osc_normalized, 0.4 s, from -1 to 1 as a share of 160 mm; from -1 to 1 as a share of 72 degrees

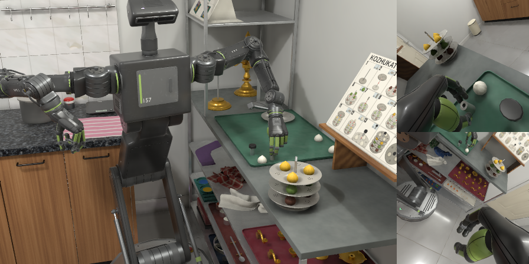R 277 -378 224, -7 -22 -97, 26 94 -23, 18, tips 15 31 124, 23 63 126, 6 63 125, -10 40 66, -21 39 60. L 258 429 44, 3 -2 -100, -91 42 -4, 27, tips 15 -25 124, 24 -67 125, 6 -67 125, -10 -41 66, -22 -39 60. Base. Camera 1650 -538 800, -84 38 -37, 42 91 -1

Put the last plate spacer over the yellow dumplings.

[0.000, 0.000, 0.000, 0.000, 0.000, 0.000, 0.64, 0.000, 0.000, 0.000, 0.000, 0.000, 0.000, 0.000, 0.000, 0.000, 0.000, 0.000, 0.000, 0.000, 0.000, 0.000, -0.002, -0.001, -0.020, 0.000, 0.000, 0.000, 0.67, -0.006, -0.018, 0.000, 0.000, 0.029, 0.000, 0.000, 0.031, 0.000, 0.000, 0.000, 0.000, 0.000, 0.000, 0.000, 0.000, 0.000, 0.000]
